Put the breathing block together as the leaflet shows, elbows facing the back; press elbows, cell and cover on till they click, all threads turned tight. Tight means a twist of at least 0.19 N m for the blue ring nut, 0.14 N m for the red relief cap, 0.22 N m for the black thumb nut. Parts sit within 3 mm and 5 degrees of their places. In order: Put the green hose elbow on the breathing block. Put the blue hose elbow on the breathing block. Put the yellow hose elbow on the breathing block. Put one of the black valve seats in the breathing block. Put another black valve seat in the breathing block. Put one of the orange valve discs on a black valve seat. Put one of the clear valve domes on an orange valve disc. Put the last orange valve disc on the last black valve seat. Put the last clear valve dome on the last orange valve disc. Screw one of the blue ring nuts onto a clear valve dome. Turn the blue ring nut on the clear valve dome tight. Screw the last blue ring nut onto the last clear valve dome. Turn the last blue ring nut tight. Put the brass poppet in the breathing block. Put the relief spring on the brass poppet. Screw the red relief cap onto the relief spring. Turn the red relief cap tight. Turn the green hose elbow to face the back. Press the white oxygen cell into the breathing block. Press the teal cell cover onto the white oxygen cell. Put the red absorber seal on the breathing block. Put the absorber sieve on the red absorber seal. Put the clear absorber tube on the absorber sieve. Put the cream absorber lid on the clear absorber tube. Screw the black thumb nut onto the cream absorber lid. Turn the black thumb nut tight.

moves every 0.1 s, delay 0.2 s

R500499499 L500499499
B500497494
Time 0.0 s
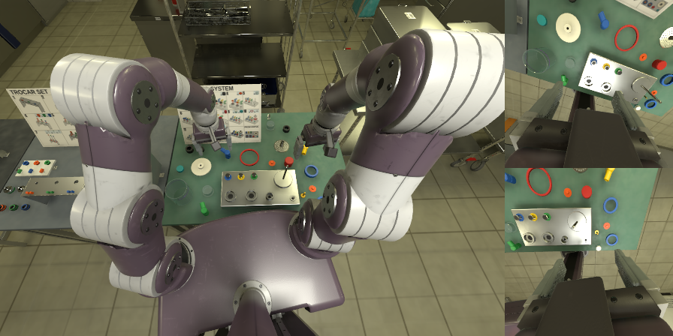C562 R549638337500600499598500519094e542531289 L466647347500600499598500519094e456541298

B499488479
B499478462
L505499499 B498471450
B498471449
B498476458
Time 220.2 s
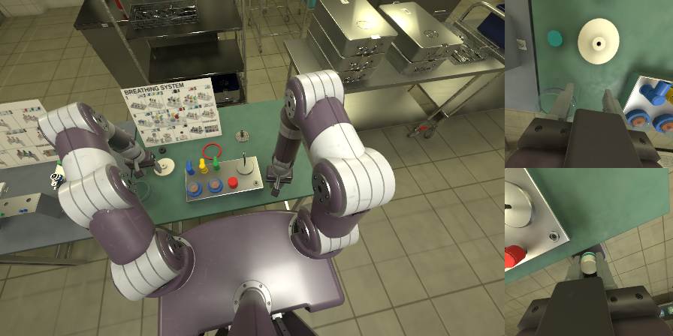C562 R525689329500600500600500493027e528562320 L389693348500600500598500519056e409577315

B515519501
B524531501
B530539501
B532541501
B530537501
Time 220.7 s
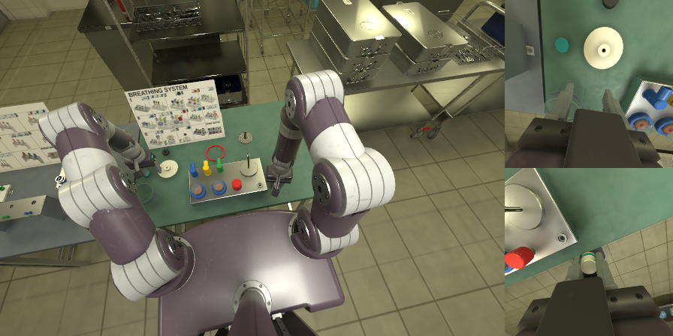C562 R523689330499600501600501493027e525562321 L387692349499600500598501519056e406577317

B523528501
B512516501
hold
hold
hold
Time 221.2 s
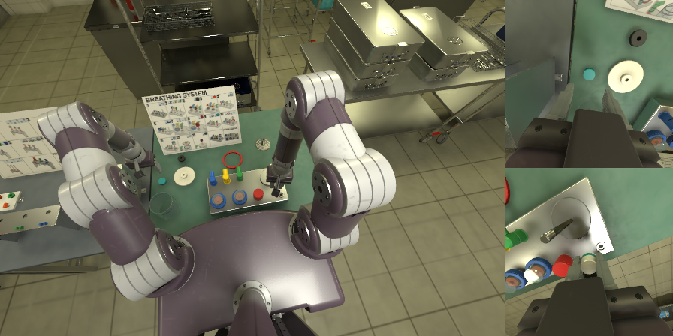C562 R527689328500600500600500493027e531562318 L391694347500600500598500519056e412577313

hold
hold
hold
hold
hold
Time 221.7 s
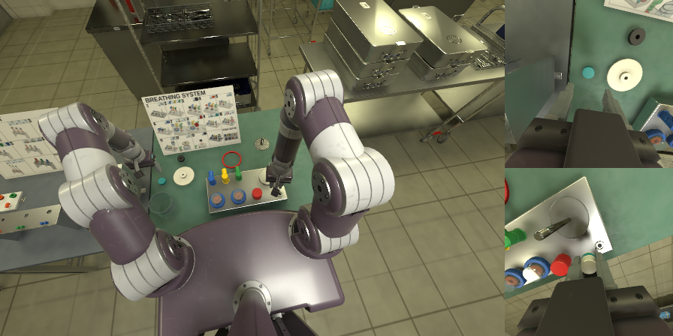C562 R525689329500600500600500493027e528562320 L389693348500600500598500519056e409577315

hold
hold
R504504500500503500500 L500506500
R508510500500505500500 L500514500
R513517500500504500500 L500524500
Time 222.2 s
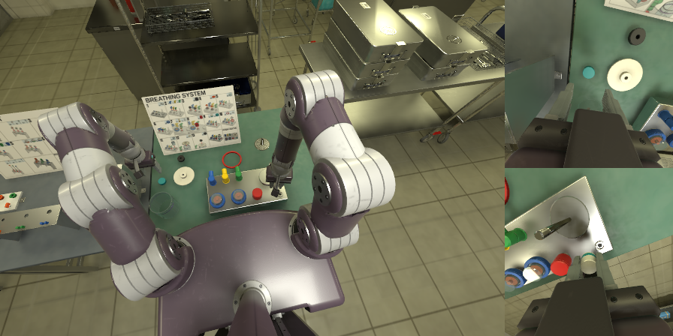C562 R525689329500600500600500493027e527562320 L389693348500600500598500519056e409577315

R518520498 L500529501
R516516496501499500500 L500526500
R511510494501496499500 L500517500
R507505495500496499500 L500510499
R504503497500497500500 L500505500
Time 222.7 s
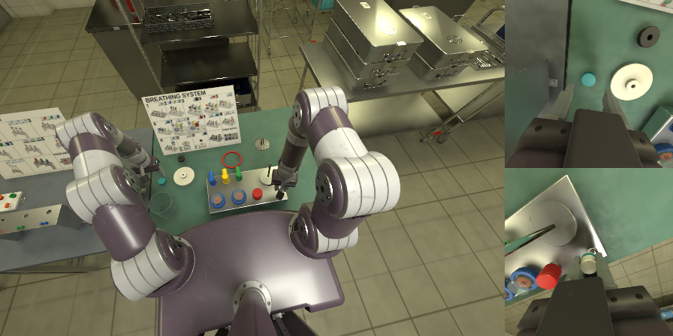C562 R531697329499600500599501489027e533571319 L388705349500600500598500519056e408588318

R502501498
hold
L501499499
hold
hold
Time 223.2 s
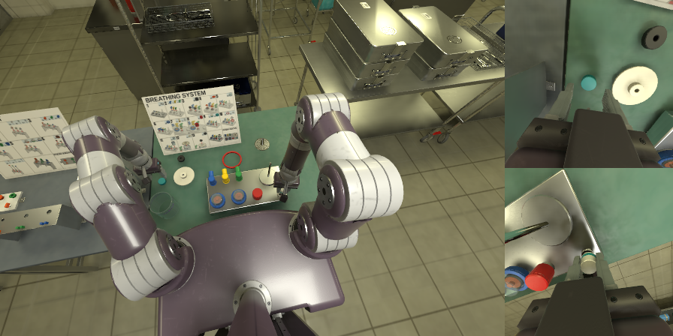C562 R533699328500600500600500493027e535572318 L388708349500600500598500519056e407590319

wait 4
R500500499
hold
hold
hold
R499504497 L500505498500501500500
R497510495 L500512498
R498513496 L501520498
R499514498 L501524498
